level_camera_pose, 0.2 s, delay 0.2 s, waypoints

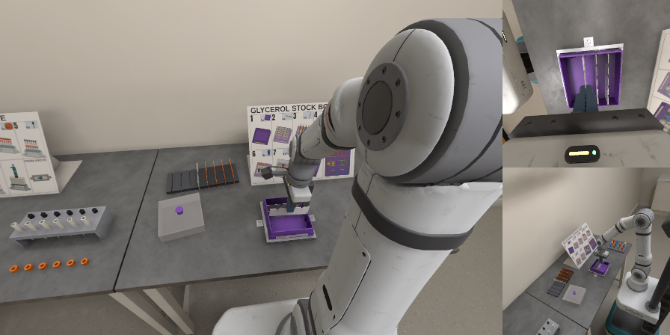R 120 544 403, -5 100 -1, -11 1 99, 0. Base. Camera 1439, 0 68 73, 100 0 0
R530636351495600499489501599000 B500500500

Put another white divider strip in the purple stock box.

R530638351495600499490501599000
